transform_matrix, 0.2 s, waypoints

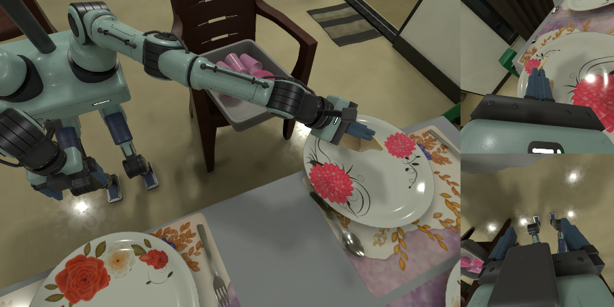R 362 34 754, 0 0 -100, 0 -100 0, 94. L 533 693 853, 44 81 -39, 48 -58 -66, 2. Camera 715 265 1333, -45 21 -87, 38 92 2
right matrix: 1.000 0.000 0.000 0.362 0.000 -1.000 0.001 0.034 0.000 -0.001 -1.000 0.754; gripper: 0.094
left matrix: 0.759 0.478 0.441 0.533 -0.106 -0.578 0.809 0.693 0.642 -0.661 -0.388 0.853; gripper: 0.002

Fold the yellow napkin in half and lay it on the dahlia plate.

left matrix: 0.769 0.472 0.431 0.531 -0.108 -0.568 0.816 0.693 0.630 -0.674 -0.386 0.853; gripper: 0.000
